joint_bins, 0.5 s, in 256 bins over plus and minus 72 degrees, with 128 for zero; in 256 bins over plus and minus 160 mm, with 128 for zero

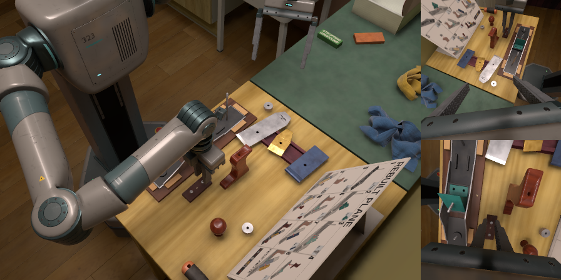R joints 82 22 -79 111 -94 99 -2, 524 -35 47, -1 1 -100, 100 0 -1, 22. L joints 50 69 -17 128 -76 95 -5, 469 325 195, 25 -43 -86, -87 -50 0, 128. Torso joints 639. Base. Camera 906 -346 959, -41 37 -83, 70 72 -3

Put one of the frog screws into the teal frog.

128 128 128 128 127 128 128 44 128 128 128 128 128 128 128 255 128 128 128 128
